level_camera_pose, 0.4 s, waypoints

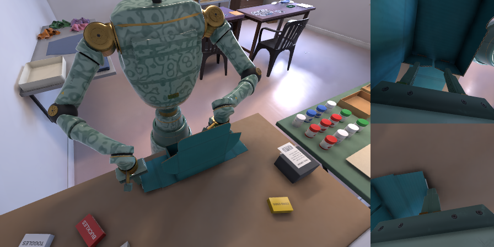R -216 697 323, 6 100 1, -91 5 -40, 0. L 138 644 493, 1 100 0, -42 1 91, 62. Base. Camera 723, -2 72 69, 100 2 0
R446674331506600501409505460000 L535661373501600500458501591062 B500500500

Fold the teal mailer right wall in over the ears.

R452665333527596511413529461000 L535663373501600501457500590063 B500500501
